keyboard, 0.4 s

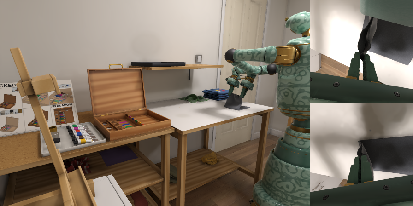R 621 288 1542, -31 91 -26, 78 41 48, 3. L 680 289 1450, -39 91 -16, 77 42 48, 9. Base. Camera 397, 0 23 97, 100 0 0

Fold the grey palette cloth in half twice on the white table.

R> d19 f22 w11 k1 j2 x3 L> d19 f22 w11 k1 j2 x7
